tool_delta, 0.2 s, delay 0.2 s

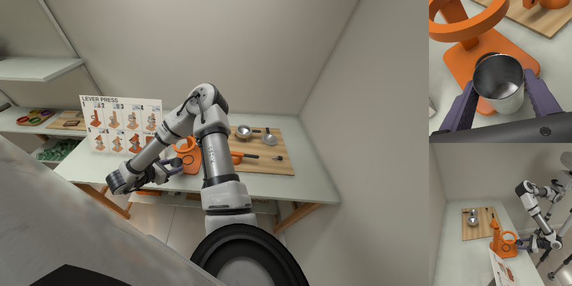R -175 535 362, 55 54 64, 76 0 -65, 55. Camera 622, 0 73 68, 100 0 0

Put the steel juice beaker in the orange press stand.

R530484546501499499490
